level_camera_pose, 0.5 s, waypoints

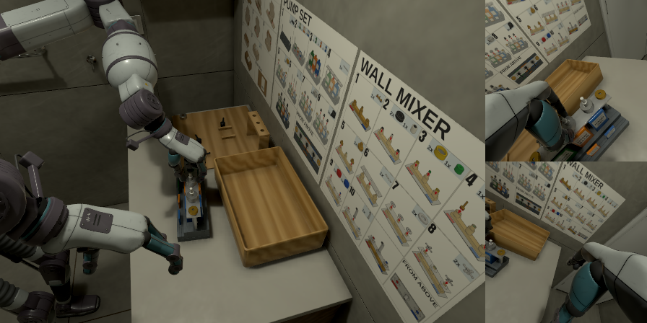R -183 502 265, 1 100 0, 99 -1 12, 119, tips 21 -14 152, 30 130 154, 6 130 154. L -144 679 641, -2 100 1, -100 -2 8, 12, tips 22 -37 153, 23 -84 155, 9 -54 84. Camera 1711, 2 69 72, 100 -2 0
R454625316501600500599499512119t500500500i500500500m500500500 L464670410498600501400498508012t500500500i500500500m500500500

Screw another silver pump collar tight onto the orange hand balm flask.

L464669409499600499422500563000t500492498i502512498m500499496
